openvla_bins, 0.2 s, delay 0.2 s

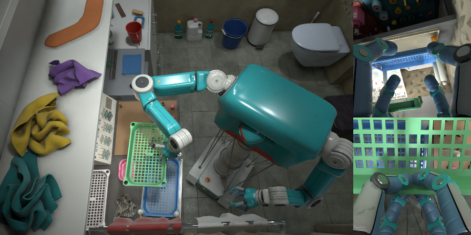R -51 171 1062, -31 40 86, 69 -53 49, 3, tips 0 -8 122, 8 0 123, 0 9 122, -8 0 122. L 270 383 1062, -66 31 69, 39 92 -4, 50, tips 0 32 123, 32 0 123, 0 -32 123, -32 0 123. Base. Camera 1316, 1 -42 -91

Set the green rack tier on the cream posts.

144 158 119 127 129 129 0 128 128 128 128 128 128 128 128 128 128 128 128 128 128 128 128 128 128 102 128 128 128 128 128 128 128 128 128 128 128 128 128 128 128
